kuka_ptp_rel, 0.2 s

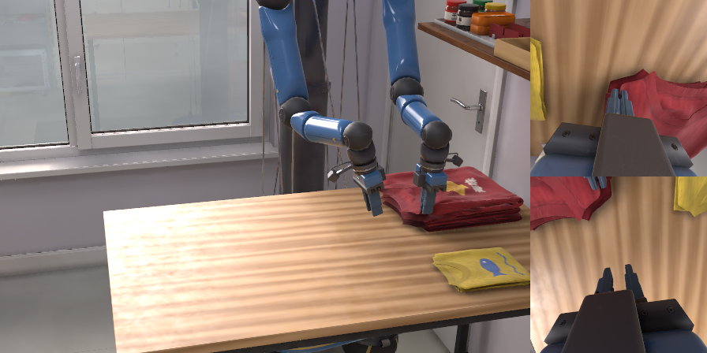R joints -4 19 84 16 -99 -76, 557 -125 95, 4 28 -96, 99 -12 0, 24. L joints -19 30 63 1 -95 -78, 571 39 69, -5 0 -100, -99 12 5, 4. Torso joints 765. Base. Camera 2070 -1130 944, -84 38 -39, 41 91 1

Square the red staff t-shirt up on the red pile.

L: PTP_REL {A1 -0.01, A2 0.32, A3 -0.76, A4 -0.05, A5 0.23, A6 0.01}
L: GRIP(26.0)
